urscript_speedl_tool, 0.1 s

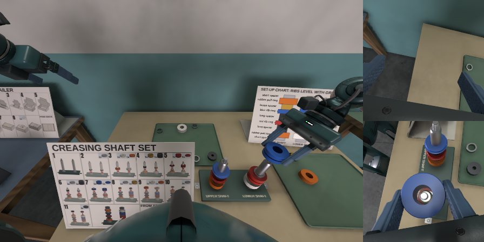R 276 306 211, -56 80 -20, -34 0 94, 57. L -410 163 388, 0 79 62, 100 0 0, 110. Base. Head 0 41. Camera 1361, 0 66 75, 100 0 0

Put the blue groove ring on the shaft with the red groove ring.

speedl(in_tool([-0.003, 0.000, 0.002, 0.00, 0.00, 0.00]), a=5) # right
rq_move(149) # right
speedl(in_tool([0.000, 0.000, 0.000, 0.00, 0.00, 0.00]), a=5) # left
rq_move(0) # left
set_base([0.000, 0.000, 0.00])
set_head([0.00, 0.00])
